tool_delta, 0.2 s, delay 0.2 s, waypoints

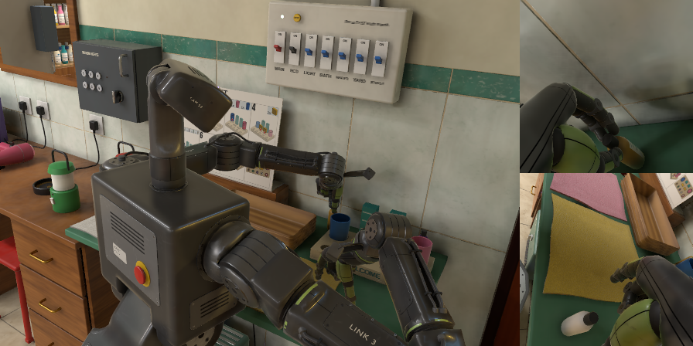R 180 590 782, 0 100 0, -47 0 88, 72, tips 15 -12 123, 15 105 123, 7 43 74, -10 40 66, -21 39 59. L 252 618 1236, 9 99 13, -11 14 -98, 13, tips 15 -32 124, 24 -60 125, 6 -60 126, -10 -41 57, -22 -42 51. Base. Camera 1559, 2 39 92, 100 -4 0

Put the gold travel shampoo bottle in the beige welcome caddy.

R500500500499500500501t500500500i500500500m500500499r500500499l500500500 L500500496500500501487t501490498i499505499m500506498r500498499l501501501 B500500500
